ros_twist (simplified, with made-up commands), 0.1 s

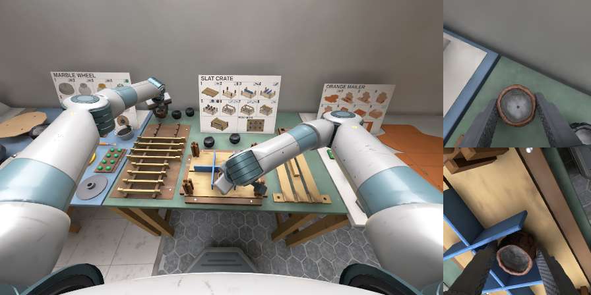R 432 -10 50, 39 16 -91, -73 66 -20, 61. L 910 382 23, 41 28 -87, 56 -83 0, 56. Base. Head 0 49. Camera 135 1 586, 66 0 -75, 0 -100 0

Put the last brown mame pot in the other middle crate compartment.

right_twist: {linear: {x: -0.012, y: -0.003, z: 0.171}, angular: {x: 0.00, y: 0.00, z: 0.00}}
right_gripper: {position: 0.061}
left_twist: {linear: {x: -0.036, y: -0.042, z: 0.156}, angular: {x: -0.01, y: 0.02, z: 0.08}}
left_gripper: {position: 0.046}
cmd_vel: {linear: {x: 0.000, y: 0.000}, angular: {z: 0.00}}
head: {pan: 0.00, tilt: 0.00}
